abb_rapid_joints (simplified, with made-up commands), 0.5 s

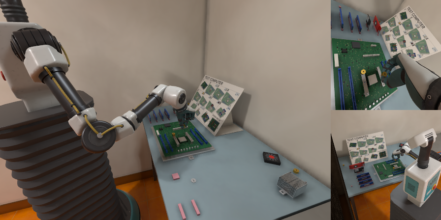R joints 6 35 105 43 -70 -10, 476 -355 120, 3 1 -100, 94 33 3, 9, tips 15 35 124, 23 58 125, 7 59 126, -10 43 56, -22 42 51. Torso joints 424. Base. Camera -21 -825 510, 58 71 -41, 76 -65 -6
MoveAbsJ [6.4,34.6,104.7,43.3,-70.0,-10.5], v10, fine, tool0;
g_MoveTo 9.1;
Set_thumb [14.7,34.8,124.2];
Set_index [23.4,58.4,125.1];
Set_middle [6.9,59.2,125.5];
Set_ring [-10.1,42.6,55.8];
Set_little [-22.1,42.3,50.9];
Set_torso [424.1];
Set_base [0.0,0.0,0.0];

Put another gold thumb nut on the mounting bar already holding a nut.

MoveAbsJ [-6.5,44.2,107.2,54.0,-57.6,-15.7], v150, fine, tool0;
g_MoveTo 0.0;
Set_thumb [15.4,46.2,120.5];
Set_index [23.0,53.3,123.5];
Set_middle [6.6,53.7,123.3];
Set_ring [-10.1,42.5,56.0];
Set_little [-21.4,41.4,51.5];
